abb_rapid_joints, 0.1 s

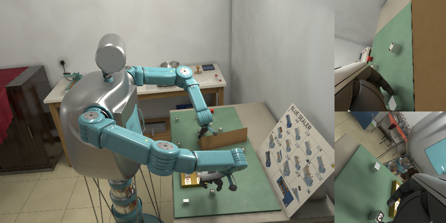R joints 87 28 -105 57 128 -90 -147, 480 -191 58, 7 24 -97, -97 24 -1, 22, tips 15 21 125, 15 73 125, 6 44 74. L joints 86 25 -112 90 70 -107 129, 424 246 28, -39 16 -91, -37 -93 0, 21, tips 15 -22 124, 15 -72 125, 6 -44 74. Torso joints 354. Base. Camera 498 -1062 912, -17 86 -48, 99 14 -10
T_ROB_R: MoveAbsJ [86.8,27.6,-104.8,57.3,127.6,-90.4,-147.2], vmax, fine, tool0;
T_ROB_R: g_MoveTo 22.4;
T_ROB_R: Set_thumb [15.1,20.9,124.6];
T_ROB_R: Set_index [15.5,72.9,125.2];
T_ROB_R: Set_middle [6.1,43.7,73.8];
T_ROB_L: MoveAbsJ [86.0,25.2,-112.1,90.2,70.5,-106.7,129.5], vmax, fine, tool0;
T_ROB_L: g_MoveTo 20.7;
T_ROB_L: Set_thumb [15.0,-22.0,124.1];
T_ROB_L: Set_index [15.5,-71.8,125.2];
T_ROB_L: Set_middle [6.3,-43.5,74.1];
Set_torso [353.6];
Set_base [0.0,0.0,0.0];

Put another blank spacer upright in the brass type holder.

T_ROB_R: g_MoveTo 22.0;
T_ROB_R: Set_thumb [15.2,21.0,124.6];
T_ROB_R: Set_index [15.3,72.0,125.4];
T_ROB_R: Set_middle [5.8,43.8,73.4];
T_ROB_L: g_MoveTo 9.3;
T_ROB_L: Set_thumb [15.0,-31.6,124.1];
T_ROB_L: Set_index [15.5,-62.7,125.1];
T_ROB_L: Set_middle [5.5,-43.6,74.3];
Set_base [-0.1,0.2,0.0];
